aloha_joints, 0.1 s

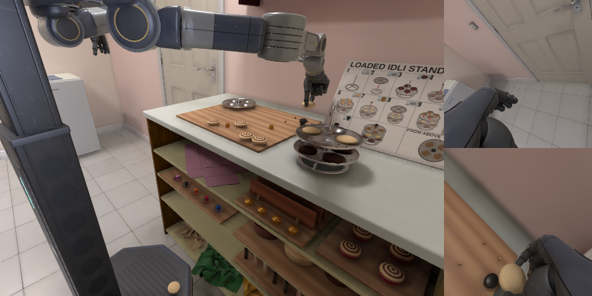R joints 49 85 -91 50 86 -49 1, 675 -402 995, -1 -1 -100, 100 2 -1, 28, tips 15 16 124, 15 75 125, 6 44 67, -10 42 59, -22 40 54. L joints -1 103 71 111 -73 -92 -72, 335 504 1166, 0 0 -100, -79 -61 0, 96, tips 15 12 123, 21 -106 124, 4 -106 125, -13 -107 122, -28 -104 102. Torso joints 633. Base. Camera -237 -687 1230, 70 56 -44, 62 -78 -1
[-0.010, 1.800, 1.236, 1.942, -1.281, -1.614, -1.260, 1.00, 0.015, 0.012, 0.123, 0.021, -0.106, 0.124, 0.004, -0.106, 0.125, -0.013, -0.107, 0.122, -0.028, -0.104, 0.102, 0.851, 1.479, -1.591, 0.880, 1.497, -0.859, 0.015, 0.29, 0.015, 0.016, 0.124, 0.015, 0.075, 0.125, 0.006, 0.044, 0.067, -0.010, 0.042, 0.059, -0.022, 0.040, 0.054, 0.633, 0.000, 0.000, 0.000]

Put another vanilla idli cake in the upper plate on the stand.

[-0.010, 1.801, 1.234, 1.940, -1.282, -1.614, -1.259, 1.00, 0.015, 0.012, 0.123, 0.021, -0.106, 0.124, 0.004, -0.106, 0.125, -0.013, -0.107, 0.122, -0.028, -0.104, 0.102, 0.975, 1.472, -1.539, 0.930, 1.631, -0.929, -0.281, 0.14, 0.016, 0.021, 0.124, 0.015, 0.070, 0.125, 0.006, 0.044, 0.067, -0.010, 0.042, 0.059, -0.021, 0.040, 0.053, 0.632, 0.000, 0.000, 0.000]
